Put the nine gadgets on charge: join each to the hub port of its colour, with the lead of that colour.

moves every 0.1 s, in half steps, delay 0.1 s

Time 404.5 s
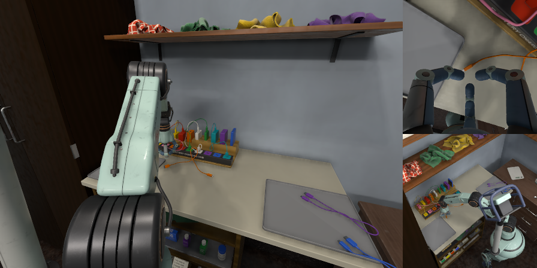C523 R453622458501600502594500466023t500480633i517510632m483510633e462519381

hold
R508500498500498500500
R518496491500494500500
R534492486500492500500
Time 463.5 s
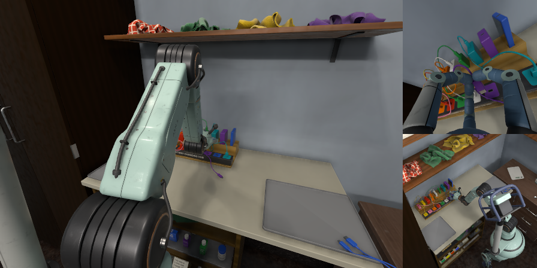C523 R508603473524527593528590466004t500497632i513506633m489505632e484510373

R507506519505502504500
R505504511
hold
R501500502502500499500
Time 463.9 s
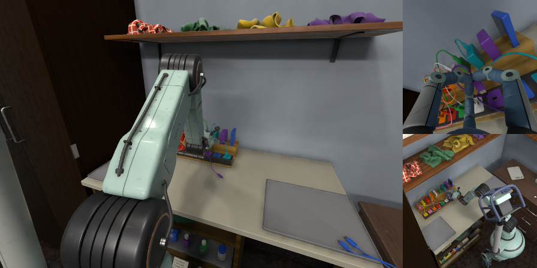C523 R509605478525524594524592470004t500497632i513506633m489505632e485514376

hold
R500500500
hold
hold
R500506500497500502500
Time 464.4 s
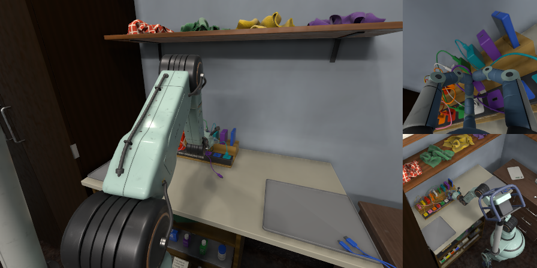C523 R509604478525524594524592470004t500497632i513506633m489505632e485515376

R501514502495502503500
R500522504493502504500
R500530507490502506500
R501534506486502508500
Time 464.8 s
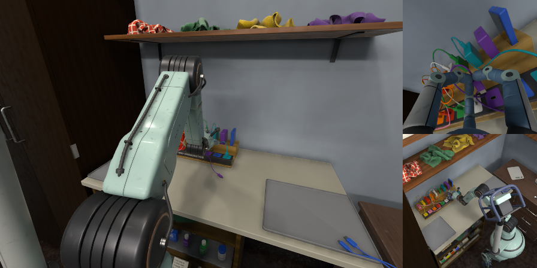C523 R509607478526527593522592467004t500497632i513506633m489505632e485516377

R501534506486502508500
R500526504490502506500
R499516503490500503500
R500508500
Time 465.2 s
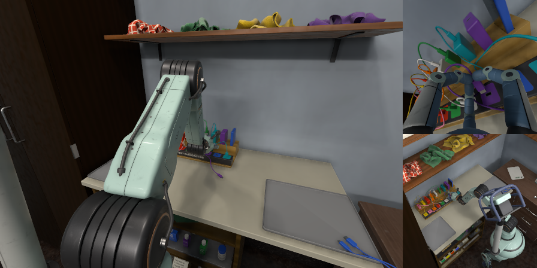C523 R510615479525537589516590459004t500497632i513506633m489505632e485518378

R500502500498500501500
hold
hold
hold
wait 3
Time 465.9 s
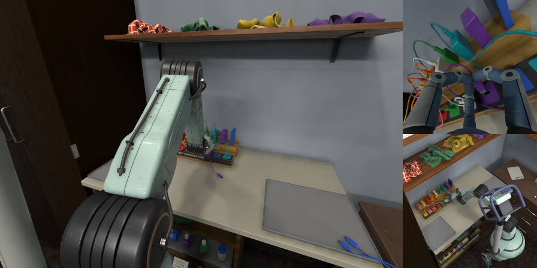C523 R510616480525539588515589456004t500497632i513506633m489505632e485518378

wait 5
R502500499
R505504497
R506508494
R504508495
R500508500
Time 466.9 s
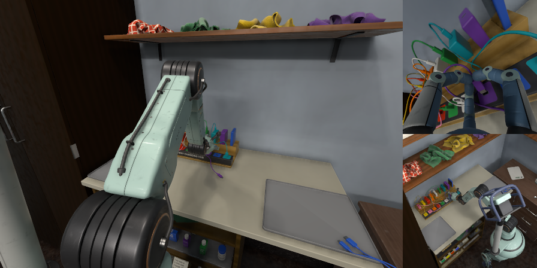C523 R510617479525539588515589456004t500497632i513506633m489505632e486518378

R498510504
R496508505
R498508504
R499506503
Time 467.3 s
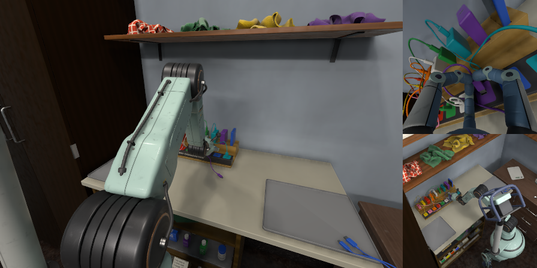C523 R510618479525539588515589456004t500497632i513506633m489505632e486520379

R499506503
R497506502
R500500500
Rt500504497i493498497m505499497
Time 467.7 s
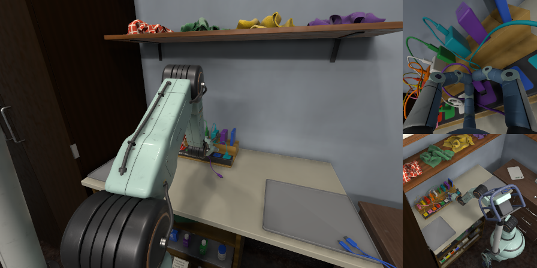C523 R510619480525539589515589456004t500497633i513505632m489505632e486521380

Rt500505497i492498496m506498496
Rt500504497i493498497m505499497
Ri492498496m506498497
hold
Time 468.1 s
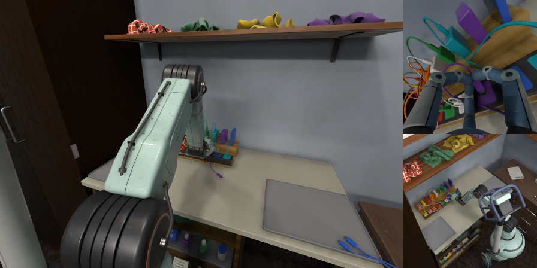C523 R510619480525540588515589456003t500497633i513506633m489505632e486521380

Rt500505496i491497495m507498496
hold
R500502500
R499504498
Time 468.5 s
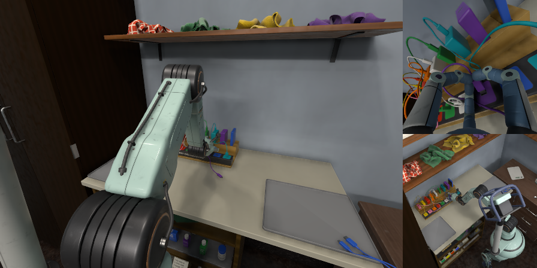C523 R510619480525540588515589456003t500497633i513506632m490505632e486521380

hold
R499504498t500506496i490496495m508497495
R500500500t500507495i489496494m509497494
hold
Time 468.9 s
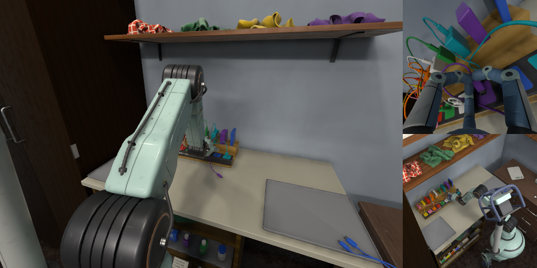C523 R510619480525539589515589456003t500497633i513505632m490504632e486521380

Ri488496493m509497494
Rt500507494
hold
hold
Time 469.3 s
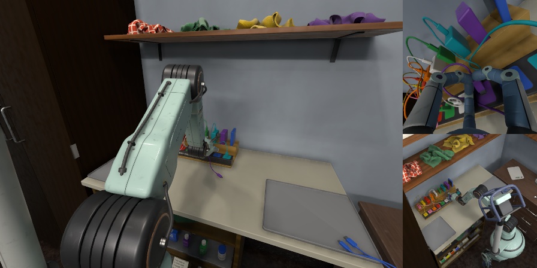C523 R510619480525540588515589456002t500498633i513505633m491503632e486521380

Rt500505496i491497495m506499496
hold
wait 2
R498500497
R496498493
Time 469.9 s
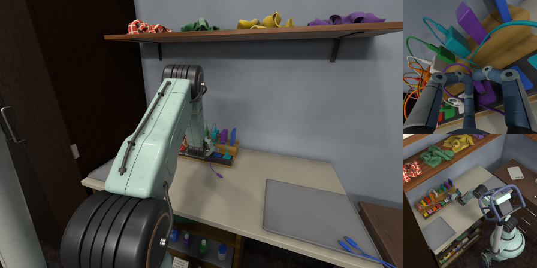C523 R510619480525539588515589456002t500498633i513506633m491504632e486521380

R492498491
R491498489t500506495i489496494m507498495
R493498488t500505496i490497495m506498496
R493500488t500506495i489496494m507497495
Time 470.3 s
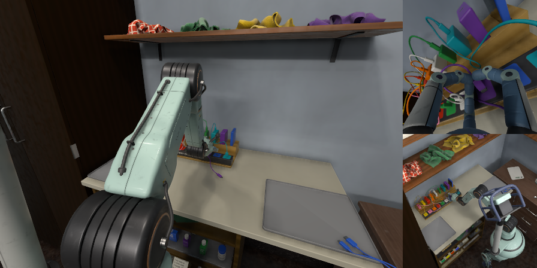C523 R509618478525539589515589456002t500498633i514505633m491504632e485519379

R493502488i488496493m508497495
R494502490t500507494i487496492
R496504493
Rt500507495i488497493m507497496
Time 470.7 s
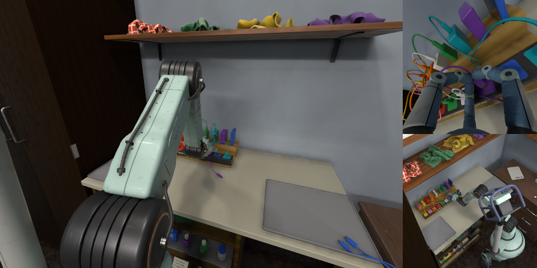C523 R507618476525539589516589457002t500497633i514504634m491504632e484518379

Rt500504497i491499496m504499498
hold
R501504497
R501498497
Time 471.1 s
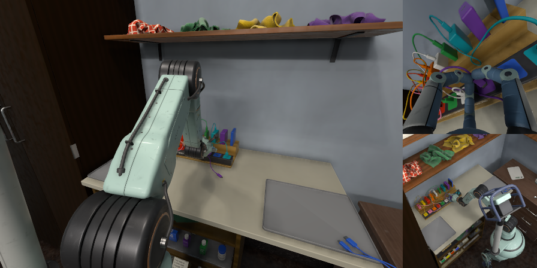C523 R507618476525539589516589457003t500497634i514504634m491504632e484518378

R500494500
R502490503
R506486506t500505496i491498495m505498497
R507482508t500506495i491497494m506498496
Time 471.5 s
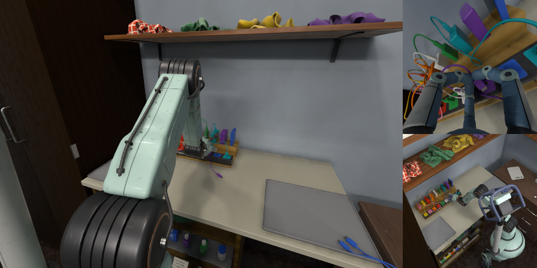C523 R507617476525539588515589456002t500497634i513505634m491504632e484517378

R504480507i490497494
R502488503
hold
hold
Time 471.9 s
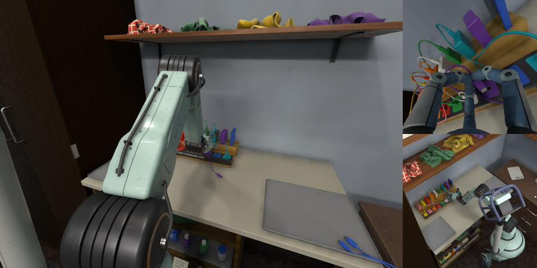C523 R508613477525539588515589456002t500497633i513505634m491504632e484515377

R501502502503504501500
R502504503508508502500
R503506505513512502500
R505508504514516501500
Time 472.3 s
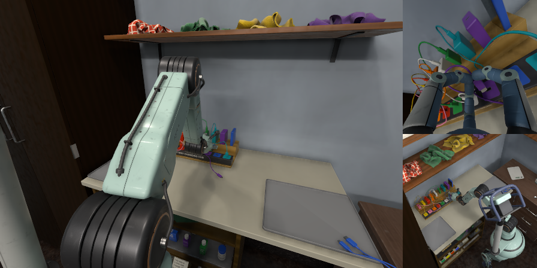C523 R508614478527537589513590458002t500497633i513505634m491504632e484516378

R504508502511514503500
R504504502505510501500
R503502501503506501500
R500502500
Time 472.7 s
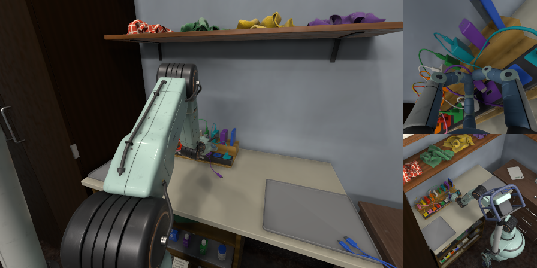C523 R510615478535531588508593464002t500498633i513505634m491504632e482520380

hold
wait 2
R502500499
R503502493
R504504491
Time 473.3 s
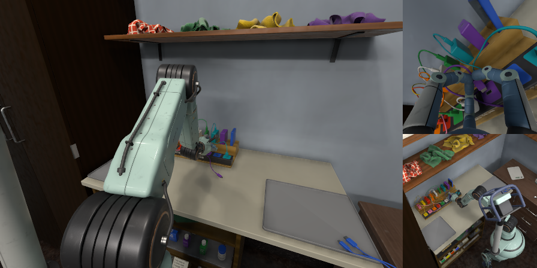C523 R510615478536530588508593465002t500498633i513505634m491504632e482521381

R503506493
R502508499
R499510503
R496510505
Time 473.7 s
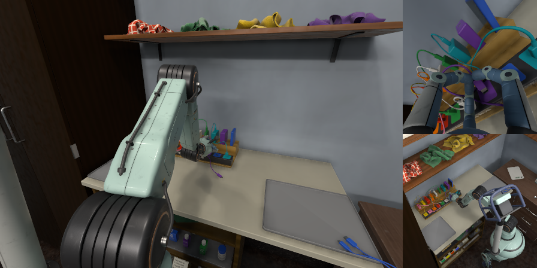C523 R510616477536530588508593465002t500498633i513505634m491504632e482521381

R496508505
R499506505
R500506504
R499506503
